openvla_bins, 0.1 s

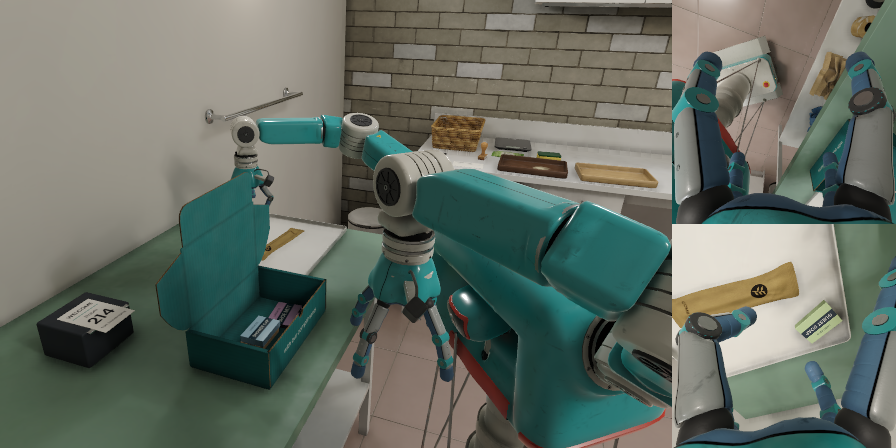R -229 -32 1277, -1 92 39, -100 0 -5, 68, tips 0 -41 123, 96 0 109, 0 41 123, -96 0 108. L 79 151 614, -3 92 39, -72 25 -65, 126, tips 0 73 123, 73 0 123, 0 -73 123, -73 0 123. Base. Camera 605, 2 -92 -40

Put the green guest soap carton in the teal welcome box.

115 129 126 127 125 129 139 128 128 128 128 128 128 128 128 128 128 128 128 128 128 128 128 128 128 255 128 128 128 128 128 128 128 128 128 128 128 128 128 128 128
